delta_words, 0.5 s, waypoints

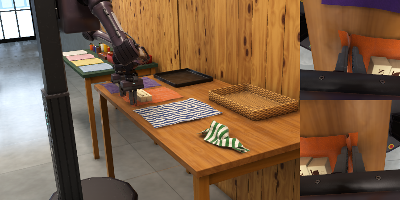R -122 574 1780, 0 100 0, -92 0 -38, 8. L -189 574 1946, 0 100 0, 93 0 38, 7. Base. Camera 588, -2 30 95, 100 6 0

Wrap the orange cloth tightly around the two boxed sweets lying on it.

R right 4 down 1 away 1 tipaway 0 close 3 L right 4 down 1 away 2 tipaway 0 close 3 B500500500
